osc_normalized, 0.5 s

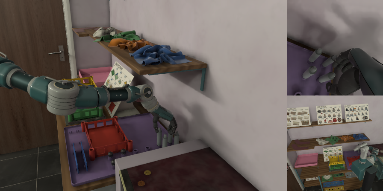R 615 -564 139, 0 2 -100, 82 -57 -1, 41, tips 15 19 125, 21 74 125, 4 75 125, -13 75 122, -28 77 110. Base. Camera -66 -1144 679, 64 67 -38, 73 -69 1

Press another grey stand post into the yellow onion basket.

[0.010, -0.041, -0.024, 0.000, 0.003, -0.023, 0.14, 0.000, 0.000, 0.000, 0.000, 0.000, 0.000, 0.000, 0.000, 0.000, 0.000, 0.000, 0.000, 0.000, 0.000, 0.000, 0.000, 0.000, 0.000]
